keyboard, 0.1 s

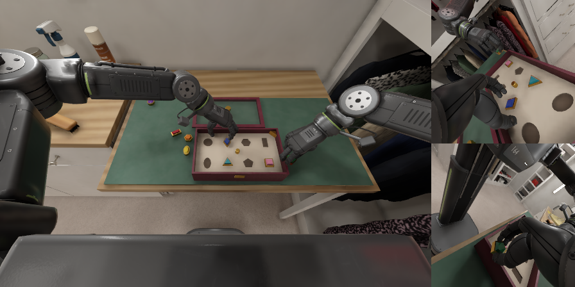R 225 428 222, -3 100 -1, -93 -3 -37, 22, tips 13 22 104, 20 56 105, 5 57 105, -8 34 48, -18 35 43. L 18 437 312, 2 100 -1, -99 2 12, 46, tips 12 -10 104, 20 -68 105, 6 -69 105, -8 -34 53, -18 -33 48. Base. Head 0 57. Camera 539, 0 84 54, 100 0 0

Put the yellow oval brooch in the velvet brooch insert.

R> a15 r1 w2 q4 x15 L> a11 r2 s1 q7 z2
